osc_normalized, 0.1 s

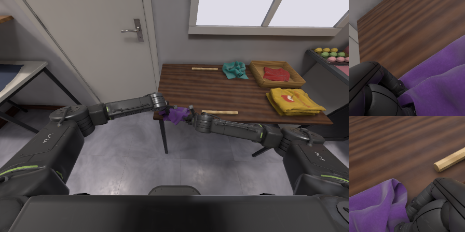R 506 -64 794, 32 67 -67, 65 -67 -36, 0, tips 12 31 105, 17 42 105, 3 41 107, -10 38 103, -23 40 91. L 557 39 778, -10 -13 -99, -100 3 9, 0, tips 16 -31 104, 19 -45 106, 4 -42 106, -11 -39 102, -23 -41 92. Base. Head 0 54. Camera 126 0 1339, 59 0 -81, 0 -100 0

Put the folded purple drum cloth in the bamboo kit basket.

[0.000, 0.000, 0.000, 0.000, 0.000, 0.000, 1.00, 0.000, 0.000, 0.000, 0.000, 0.000, 0.000, 0.000, 0.000, 0.000, 0.000, 0.000, 0.000, 0.000, 0.000, 0.000, 0.000, 0.000, 0.000, 0.000, 0.000, 0.000, 0.60, -0.005, 0.106, 0.019, 0.004, -0.081, 0.006, 0.000, -0.082, 0.000, 0.000, -0.090, 0.006, 0.006, -0.083, -0.006, 0.000, 0.000, 0.000, 0.000, 0.000]
